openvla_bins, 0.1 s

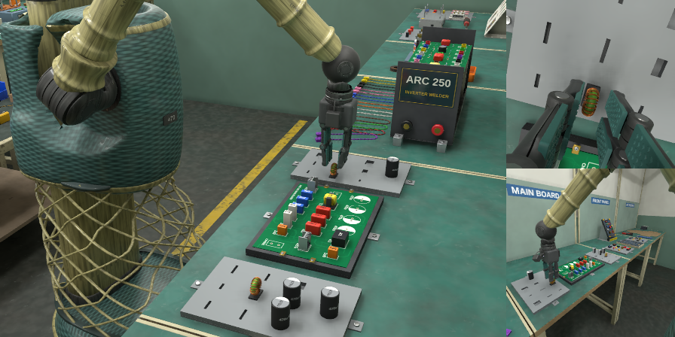R 200 -29 1421, 0 90 43, 92 16 -34, 25. Base. Camera 639, 0 -90 -43

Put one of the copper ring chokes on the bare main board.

127 134 131 128 128 128 57 128 128 128
